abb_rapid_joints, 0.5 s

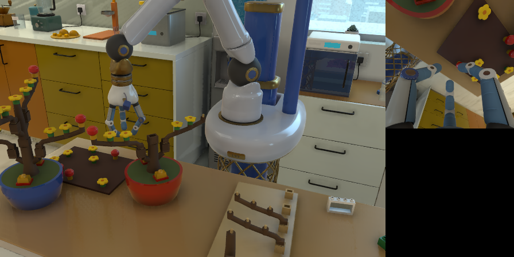R joints 45 21 5 111 -4 48 42, 375 -278 122, -1 -1 -100, 17 -98 1, 38, tips 0 -27 146, 23 14 147, -23 14 146. Torso joints 503. Base. Camera 1198 289 585, -84 -35 -42, -39 92 1
MoveAbsJ [45.3,21.4,5.1,111.0,-3.5,47.8,41.9], vmax, fine, tool0;
g_MoveTo 38.0;
Set_thumb [0.0,-27.0,146.2];
Set_index [23.4,13.6,146.7];
Set_middle [-23.1,13.7,146.3];
Set_torso [503.1];
Set_base [0.0,0.0,0.0];

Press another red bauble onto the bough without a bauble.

MoveAbsJ [50.6,30.9,5.9,106.2,-4.6,42.9,27.1], vmax, fine, tool0;
g_MoveTo 38.3;
Set_thumb [0.0,-26.2,146.2];
Set_index [23.7,13.8,146.8];
Set_middle [-23.7,13.5,147.1];
Set_base [0.1,0.0,0.0];
